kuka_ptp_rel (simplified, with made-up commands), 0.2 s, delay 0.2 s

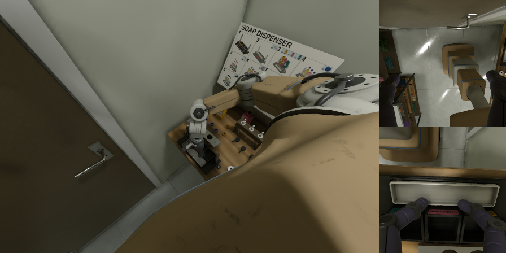R joints 51 39 -92 90 -60 -29 134, 296 -279 885, 0 1 -100, 100 0 0, 45, tips 0 -31 147, 0 31 147. L joints 152 10 -139 83 -71 64 -124, 394 229 1414, 0 0 -100, 0 -100 0, 126, tips 0 75 146, 0 -74 147. Torso joints 724. Base. Head -40 55. Camera 71 -47 1582, 44 -37 -82, -64 -77 0

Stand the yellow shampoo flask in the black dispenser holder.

R: PTP_REL {A1 2.87, A2 4.30, A3 1.12, A4 2.94, A5 -3.35, A6 1.78, A7 -1.72}
R: GRIP(45.5)
